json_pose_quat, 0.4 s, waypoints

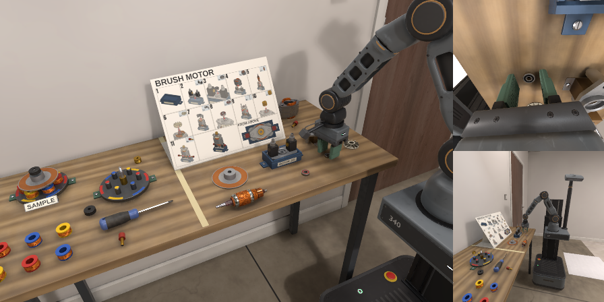R 158 -356 23, -1 1 -100, 17 -98 -1, 40. Base. Camera 777 345 634, -29 -78 -56, -92 39 -6
{"arm": {"position": [0.158, -0.356, 0.023], "rotation": [0.006, -0.996, -0.087, 0.003], "gripper": 0.040}, "base": [0.000, 0.000, 0.000]}

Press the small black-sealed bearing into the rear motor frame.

{"arm": {"position": [0.158, -0.356, 0.016], "rotation": [0.006, -0.996, -0.088, 0.003]}}
